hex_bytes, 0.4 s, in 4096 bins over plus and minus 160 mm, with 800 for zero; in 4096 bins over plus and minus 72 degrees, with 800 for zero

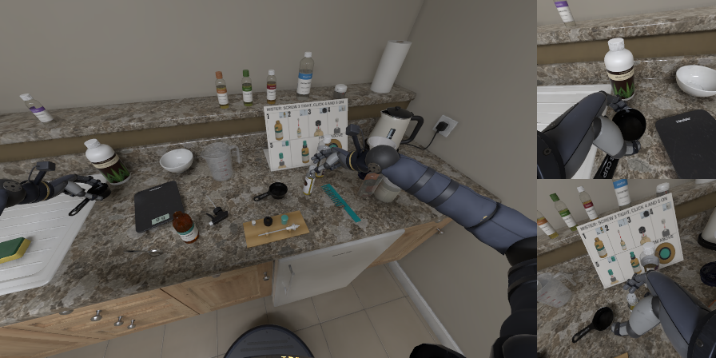R 165 417 488, -74 66 14, 29 12 95, 66, tips 15 6 125, 23 87 126, 7 87 125, -10 40 66, -22 39 60. L -630 501 437, 41 87 28, 56 0 -83, 57, tips 16 -11 124, 24 -83 125, 6 -82 125, -10 -43 56, -22 -41 51. Base. Head -3 45. Camera 1517, 0 71 71, 100 0 0

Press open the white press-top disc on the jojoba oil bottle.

76082186A8008008005068008008008008008008008008008008008008008008008008008008008008008FA800800800800800800800800800800800800800800800800800800800800
